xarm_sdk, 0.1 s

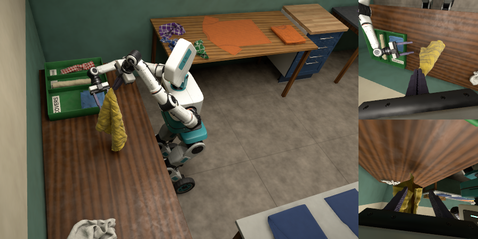R 527 -71 202, -18 84 -50, -98 -21 0, 72. L 492 82 517, 34 -25 -91, -24 91 -34, 1. Base. Camera 690 1252 1606, -32 -59 -74, -93 34 12
right.set_servo_cartesian([526.9, -70.5, 202.2, 179.8, 59.7, -78.3])
right.set_gripper_position(481)
left.set_servo_cartesian([492.2, 82.4, 517.1, -159.6, 14.5, -160.0])
left.set_gripper_position(10)
base.move(0.0, 0.0, 0.0)

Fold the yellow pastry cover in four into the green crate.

right.set_servo_cartesian([524.8, -66.9, 204.1, 179.3, 60.1, -77.6])
left.set_servo_cartesian([491.4, 82.8, 517.0, -160.4, 15.3, -162.5])
left.set_gripper_position(0)
